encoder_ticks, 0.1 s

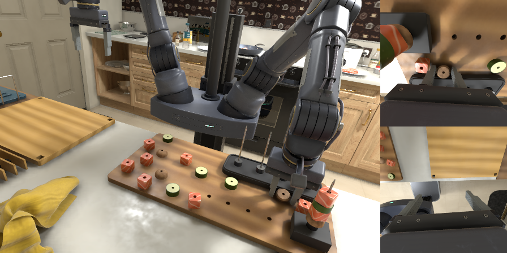R joints -18 -7 -23 103 -23 83 -2, 331 -339 261, 0 0 -100, 0 -100 0, 110. L joints 13 40 0 85 -25 63 -6, 487 331 31, -17 2 -99, -14 -99 0, 39. Torso joints 522. Base. Camera 976 228 421, -85 -26 -46, -34 94 9
1843,1966,1792,3216,1787,2993,2028,110,2191,2507,2044,3009,1759,2764,1983,39,522,0,0,2048

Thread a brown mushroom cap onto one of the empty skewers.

1843,1966,1792,3216,1787,2993,2028,110,2191,2507,2044,3009,1759,2765,1982,35,522,0,0,2048
